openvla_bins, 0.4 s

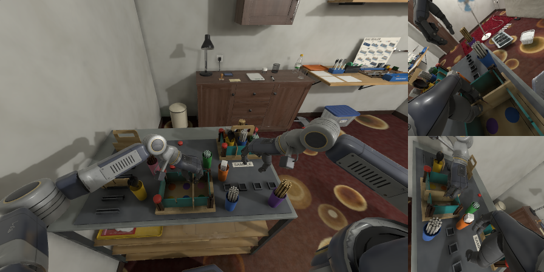R 181 106 535, -1 74 67, -74 -45 50, 42, tips 15 18 124, 23 75 125, 7 75 125, -10 40 66, -22 39 59. L -45 185 614, 4 75 66, -100 6 -1, 0, tips 15 -38 124, 24 -53 126, 6 -53 125, -10 -43 56, -22 -42 51. Base. Camera 647, 0 -74 -67

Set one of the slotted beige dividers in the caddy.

128 128 128 128 128 128 112 128 128 128 128 128 128 128 128 128 128 128 128 128 128 128 128 134 134 128 128 128 0 128 128 128 128 128 128 128 128 128 128 128 128 128 128 128 128 128 128
